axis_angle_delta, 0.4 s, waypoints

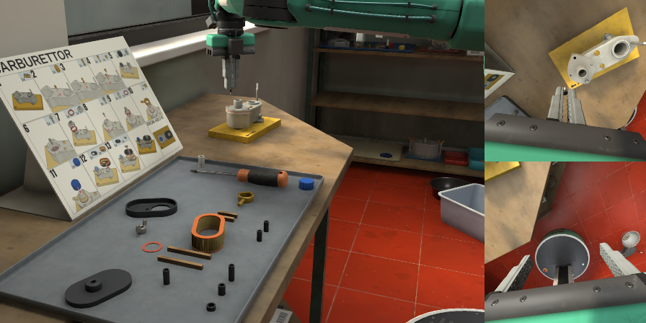R 487 -117 259, 0 0 -100, 0 -100 0, 110. L 719 177 148, -1 0 -100, -51 -86 1, 7. Base. Camera -62 1171 404, 56 -75 -34, -80 -60 1

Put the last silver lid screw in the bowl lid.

right position: 0.0 -0.1 0.0
left position: 3.6 -3.6 -2.9; rotation: 0.02 -0.06 1.00 9.1; gripper: 0.0
base: 0.0 0.0 0.0
